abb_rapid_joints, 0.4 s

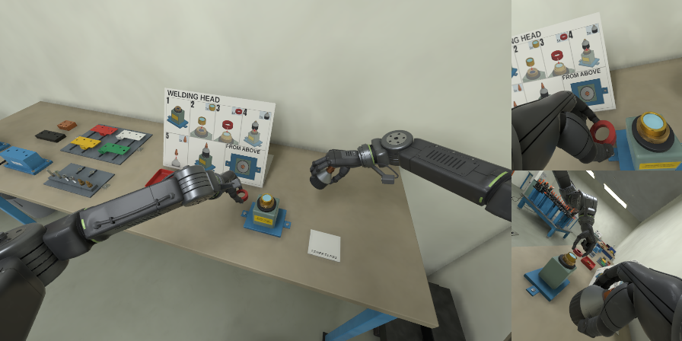R joints 71 62 -85 80 146 -55 -86, 539 -251 143, 10 39 -91, 24 88 40, 45, tips 12 8 105, 19 66 105, 5 66 105, -9 36 47, -18 35 42. L joints 59 33 -75 108 36 -60 84, 525 -6 117, -2 -45 -89, -100 4 1, 21, tips 13 -14 105, 12 -59 105, 6 -37 54, -8 -33 49, -18 -33 44. Torso joints 791. Base. Head -6 45. Camera 135 -10 603, 70 -7 -71, -11 -99 0
T_ROB_R: MoveAbsJ [70.5,62.4,-84.6,80.3,146.5,-54.7,-85.8], vmax, fine, tool0;
T_ROB_R: g_MoveTo 45.0;
T_ROB_R: Set_thumb [12.0,8.4,104.5];
T_ROB_R: Set_index [18.9,65.6,105.1];
T_ROB_R: Set_middle [5.2,66.3,105.3];
T_ROB_R: Set_ring [-8.8,35.8,46.6];
T_ROB_R: Set_little [-18.3,35.1,42.4];
T_ROB_L: MoveAbsJ [59.4,33.3,-75.2,108.2,36.0,-60.5,83.9], vmax, fine, tool0;
T_ROB_L: g_MoveTo 20.8;
T_ROB_L: Set_thumb [12.7,-14.5,104.6];
T_ROB_L: Set_index [12.1,-59.1,105.1];
T_ROB_L: Set_middle [5.6,-36.6,54.0];
T_ROB_L: Set_ring [-7.8,-33.4,48.9];
T_ROB_L: Set_little [-17.7,-33.2,44.2];
Set_torso [791.0];
Set_base [0.0,0.0,0.0];
Set_head [-6.0,45.1];

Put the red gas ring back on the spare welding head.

T_ROB_R: MoveAbsJ [70.5,62.4,-84.6,80.4,146.4,-54.6,-85.7], vmax, fine, tool0;
T_ROB_R: g_MoveTo 30.2;
T_ROB_R: Set_thumb [13.9,31.4,100.7];
T_ROB_R: Set_index [18.7,55.0,103.9];
T_ROB_R: Set_middle [5.5,55.8,103.3];
T_ROB_R: Set_ring [-9.0,36.0,46.3];
T_ROB_R: Set_little [-18.0,35.1,42.3];
T_ROB_L: MoveAbsJ [64.9,25.2,-74.6,107.3,42.8,-62.1,81.8], vmax, fine, tool0;
T_ROB_L: g_MoveTo 5.7;
T_ROB_L: Set_thumb [13.7,-27.4,102.6];
T_ROB_L: Set_index [13.9,-46.7,102.3];
T_ROB_L: Set_middle [5.6,-37.6,52.4];
T_ROB_L: Set_ring [-8.3,-33.9,48.3];
T_ROB_L: Set_little [-17.7,-34.2,43.4];
Set_base [-0.1,-0.1,0.0];
